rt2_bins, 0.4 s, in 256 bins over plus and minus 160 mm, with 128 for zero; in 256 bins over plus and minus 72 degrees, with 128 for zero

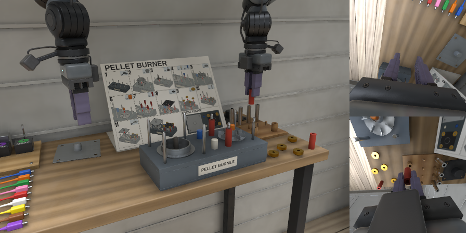R 320 -253 170, 1 0 -100, 99 14 1, 17. L 258 279 187, 0 0 -100, 99 12 0, 36. Base. Camera -367 312 373, 88 -37 -31, -40 -92 -3

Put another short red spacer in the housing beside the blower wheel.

0 111 184 165 128 128 113 232 128 128 128 128 128 128 157 128 128 128
